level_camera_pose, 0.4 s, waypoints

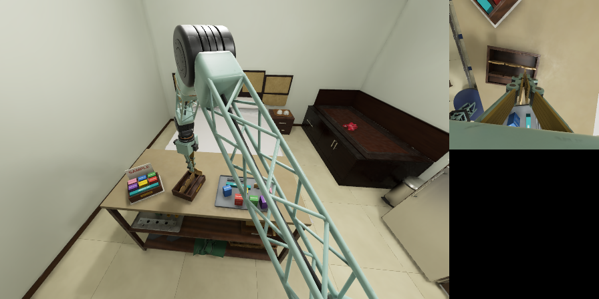R -219 713 714, -1 100 1, 34 -1 94, 4. Camera 1665, 0 61 79, 100 0 0
R445678429499600501534499594004

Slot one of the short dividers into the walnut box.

R433685429495600502536500593000
